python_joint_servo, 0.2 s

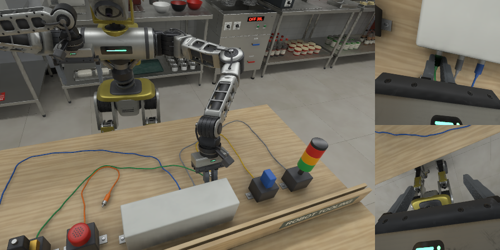R joints 121 41 -81 133 127 -95 95, 242 -116 252, 0 0 -100, 0 -100 0, 110. L joints 97 43 -113 78 -96 59 -132, 594 286 47, 34 5 -94, 15 -99 0, 13. Torso joints 406. Base. Camera 988 98 687, -72 17 -67, 18 98 6
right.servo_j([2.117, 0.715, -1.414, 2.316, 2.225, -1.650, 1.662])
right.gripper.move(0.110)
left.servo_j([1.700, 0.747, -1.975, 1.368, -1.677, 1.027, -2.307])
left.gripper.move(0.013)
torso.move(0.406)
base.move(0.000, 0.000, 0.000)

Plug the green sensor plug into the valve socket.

left.servo_j([1.702, 0.750, -1.976, 1.375, -1.680, 1.028, -2.303])
left.gripper.move(0.032)
